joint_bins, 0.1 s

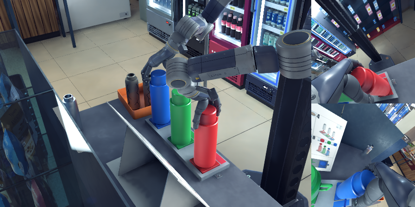R joints 54 35 -86 108 2 -92 63, 472 -190 216, 0 0 -100, 90 -43 0, 86, tips 15 -3 124, 21 97 125, 4 98 125, -13 98 122, -28 98 106. L joints 19 77 -100 56 114 -97 -128, 456 110 215, 1 0 -100, 96 27 1, 86, tips 15 4 124, 21 -97 125, 4 -97 125, -12 -98 121, -27 -95 107. Torso joints 797. Base. Camera 955 801 844, -35 -75 -55, -89 45 -6

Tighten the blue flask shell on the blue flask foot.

143 139 120 128 156 153 91 229 128 128 128 128 128 128 128 128 128 128 128 128 128 128 128 144 125 129 142 130 148 161 230 128 128 128 128 128 128 128 128 128 128 128 128 128 128 128 128 128 128 128
